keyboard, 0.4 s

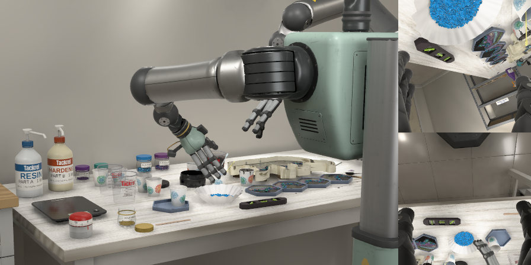R 225 265 1721, 0 100 0, -85 0 -53, 126, tips 0 -76 145, 23 103 129, 0 74 147, -23 103 129. L 54 402 1986, 65 67 35, -4 -43 90, 126, tips 0 76 145, 23 -74 147, 0 -74 147, -23 -74 147. Camera 548, 0 16 99, 100 -1 0

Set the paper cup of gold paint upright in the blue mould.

L> a11 f12 w3 k7 e4 j19
